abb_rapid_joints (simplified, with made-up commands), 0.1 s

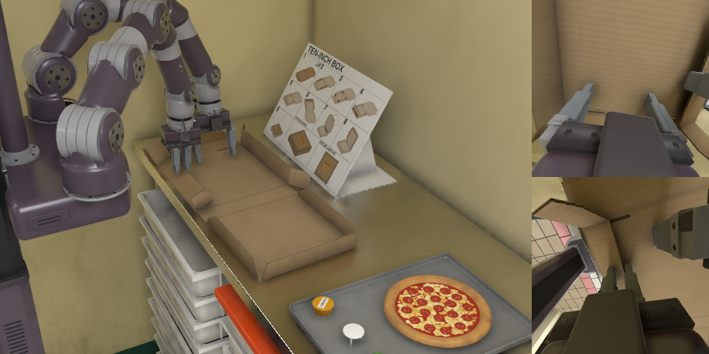R joints -48 57 4 90 7 29 -46, 352 156 918, -4 4 -100, 100 -4 -4, 18. L joints 7 40 35 79 22 28 -118, 470 203 907, 0 -18 -98, -100 2 0, 93. Torso joints 807. Base. Camera -162 -1365 1788, 39 78 -49, 89 -45 0
T_ROB_R: MoveAbsJ [-48.2,57.0,4.2,90.1,6.9,28.5,-45.5], v10, fine, tool0;
T_ROB_R: g_MoveTo 18.2;
T_ROB_L: MoveAbsJ [7.5,40.2,35.3,79.1,21.9,28.4,-118.3], v10, fine, tool0;
T_ROB_L: g_MoveTo 93.1;
Set_torso [806.6];
Set_base [0.0,0.0,0.0];

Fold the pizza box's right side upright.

T_ROB_R: MoveAbsJ [-48.7,56.7,4.8,91.1,7.3,27.5,-44.8], v80, fine, tool0;
T_ROB_L: MoveAbsJ [7.4,40.2,36.6,79.4,23.8,27.7,-120.8], v100, fine, tool0;
T_ROB_L: g_MoveTo 94.0;
Set_torso [805.5];
Set_base [-0.2,-0.1,0.0];
